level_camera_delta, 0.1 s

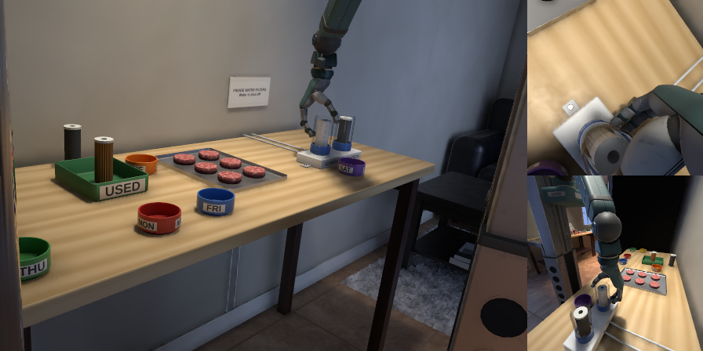R 198 249 1336, 51 80 -32, -67 60 43, 71, tips 14 4 125, 21 90 126, 4 90 125. Camera 361, 3 30 95, 99 -11 0

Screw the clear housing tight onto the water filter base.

R500501500500557500485t502519500i499489500m500495499
